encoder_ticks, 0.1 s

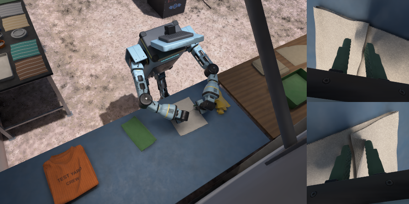R joints 97 23 -91 70 103 -97 -38, 470 -135 845, -52 4 -86, -85 6 52, 24. L joints 98 9 -93 55 102 -100 -47, 495 85 846, -51 4 -86, 86 -6 -51, 24. Torso joints 443. Base. Camera 1058 -807 2323, -45 34 -83, 53 85 6
3146,2304,1011,2850,3224,941,1620,24,3165,2153,989,2671,3210,905,1509,24,443,0,0,2048

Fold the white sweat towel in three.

3172,2305,1018,2849,3192,956,1616,24,3193,2155,988,2678,3190,932,1510,24,443,0,0,2048
